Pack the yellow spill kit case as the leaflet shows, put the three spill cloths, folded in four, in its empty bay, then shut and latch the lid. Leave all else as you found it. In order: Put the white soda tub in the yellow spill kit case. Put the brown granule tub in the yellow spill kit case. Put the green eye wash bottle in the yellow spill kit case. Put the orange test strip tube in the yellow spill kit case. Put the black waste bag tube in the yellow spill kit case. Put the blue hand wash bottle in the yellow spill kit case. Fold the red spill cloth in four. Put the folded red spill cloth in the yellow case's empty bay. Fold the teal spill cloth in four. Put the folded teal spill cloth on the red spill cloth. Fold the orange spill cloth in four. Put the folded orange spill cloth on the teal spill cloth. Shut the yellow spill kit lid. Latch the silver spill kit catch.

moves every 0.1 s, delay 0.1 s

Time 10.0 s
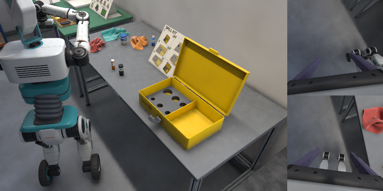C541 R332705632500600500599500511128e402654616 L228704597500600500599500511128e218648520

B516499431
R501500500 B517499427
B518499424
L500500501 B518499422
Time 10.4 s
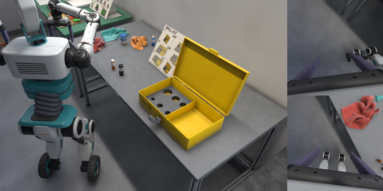C541 R359705641500600500599500486128e425654608 L250704633500600500599500486128e222648564

B518498420
B519498418
B520499416
B520499416
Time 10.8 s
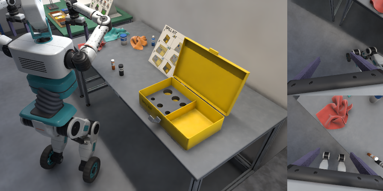C541 R389705643500600500592500462128e444654595 L281704663500600500593500462128e237648603

B519498416
B519498416
B519499417
L500500500 B519499418
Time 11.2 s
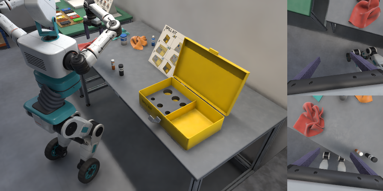C541 R415705639500600500581500442128e456654581 L314704682499600500582500442128e254648630

R500500500 B519499420
B518498422
B517498425
B517499428
